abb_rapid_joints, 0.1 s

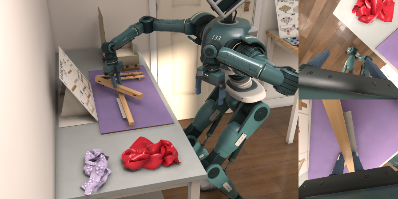R joints 90 39 -101 70 -74 80 -91, 545 -234 79, -11 18 -98, -86 -51 0, 25. L joints 132 84 -107 130 -71 106 -112, 298 337 247, -1 0 -100, 34 -94 0, 110. Torso joints 321. Base. Camera 958 1475 971, -29 -82 -49, -94 34 -2
T_ROB_R: MoveAbsJ [90.4,38.7,-101.1,70.3,-73.9,80.0,-91.4], vmax, fine, tool0;
T_ROB_R: g_MoveTo 25.3;
T_ROB_L: MoveAbsJ [131.7,84.1,-107.0,129.6,-70.5,106.3,-112.2], vmax, fine, tool0;
T_ROB_L: g_MoveTo 110.0;
Set_torso [321.5];
Set_base [0.0,0.0,0.0];

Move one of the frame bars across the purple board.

T_ROB_R: MoveAbsJ [89.6,32.0,-100.7,62.6,-73.5,77.2,-76.1], vmax, fine, tool0;
T_ROB_R: g_MoveTo 15.4;
T_ROB_L: MoveAbsJ [131.6,84.1,-107.0,129.5,-70.6,106.2,-112.2], vmax, fine, tool0;
